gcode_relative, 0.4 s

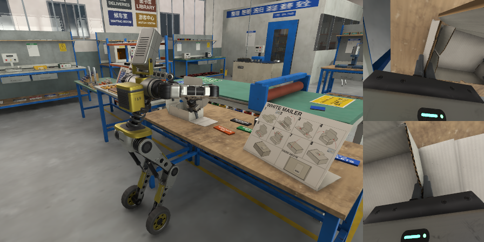R 450 -115 18, 39 -2 -92, -6 -100 0, 3. L 461 189 107, 1 -7 -100, -5 -100 7, 2. Base. Camera -742 -1173 576, 65 67 -35, 72 -70 -1

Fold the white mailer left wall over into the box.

T1 G91 G1 X0.0 Y0.0 Z0.0 A0.0 B0.0 C0.0 S0.0
T2 G91 G1 X-2.3 Y-47.8 Z13.4 A14.6 B-0.6 C0.3 S0.0
